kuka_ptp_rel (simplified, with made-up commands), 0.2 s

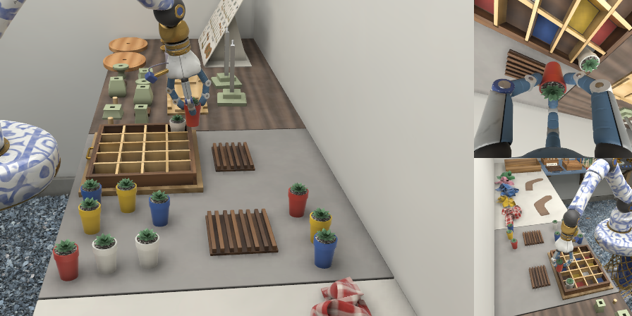R joints -5 34 26 100 -23 38 -45, 540 222 139, 20 10 -97, 4 99 11, 40, tips 0 -28 146, 24 14 146, -24 14 146. Torso joints 542. Base. Camera 474 -1111 639, 12 89 -44, 99 -13 2

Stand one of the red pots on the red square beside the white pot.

PTP_REL {A1 -3.94, A2 -3.00, A3 1.22, A4 5.67, A5 -0.81, A6 -2.71, A7 2.50}
GRIP(24.9)
